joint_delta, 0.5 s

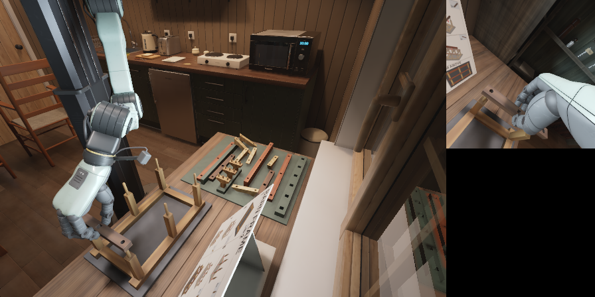R joints 70 32 82 -30 -90 41, 220 -651 151, -7 3 -100, -48 -88 1, 16, tips 20 37 148, 30 72 150, 9 72 150, -13 45 71. Torso joints 715. Base. Camera 533 -960 594, -1 82 -57, 100 1 -2

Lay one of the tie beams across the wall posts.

R501496489500513507485t504533487i498483494m499484493r500500500 B500500500
